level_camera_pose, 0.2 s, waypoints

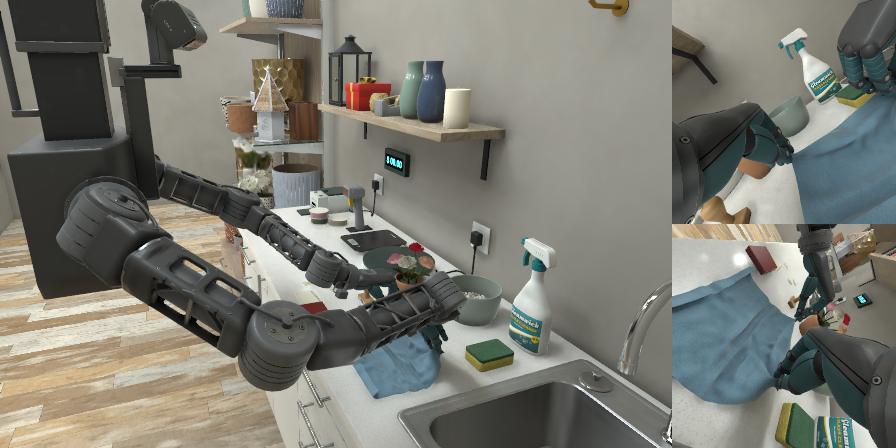R 224 598 899, 38 92 14, -34 0 94, 0, tips 14 41 125, 22 51 126, 4 50 125, -12 47 121. L 148 593 1064, 44 89 14, -84 46 -28, 0, tips 15 -43 125, 22 -52 126, 3 -43 123, -13 -47 122. Base. Camera 1571, 0 33 94, 100 0 0
R556650475538592514466500594000t500500500i500500500m500500500r500500500 L537648516544589514416546472000t500500500i500500500m500500500r500500500 B500500500

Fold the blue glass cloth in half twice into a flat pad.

R561656477538591514467500594000t505533483i497482492m501490495 L540656517542590513415544472000t504465483i497521490m501506496
